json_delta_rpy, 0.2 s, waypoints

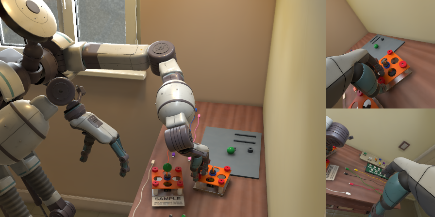R 618 -333 318, 0 0 -100, 100 0 0, 119, tips 21 -14 152, 30 130 154, 6 130 155. L 791 60 75, 2 5 -100, -11 -99 -5, 24, tips 21 -36 153, 33 -82 154, 9 -81 154. Base. Camera 1216 -1279 1059, -35 82 -45, 92 40 1

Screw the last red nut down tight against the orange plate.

{"right": {"position": {"x": -0.1, "y": 1.8, "z": 1.4}, "rotation": {"roll": 0.0, "pitch": -0.1, "yaw": 0.0}}, "left": {"position": {"x": -0.9, "y": 1.6, "z": -0.7}, "rotation": {"roll": -2.1, "pitch": 0.9, "yaw": 2.4}, "grip": 0.20, "thumb": {"thumb_x": -0.2, "thumb_y": 0.0, "thumb_z": 0.1}, "index": {"index_x": 0.5, "index_y": 1.6, "index_z": 0.0}, "middle": {"middle_x": 0.0, "middle_y": 0.5, "middle_z": 0.1}}, "base": {"forward": 0.0, "left": -0.3, "turn_left": 0.0}}
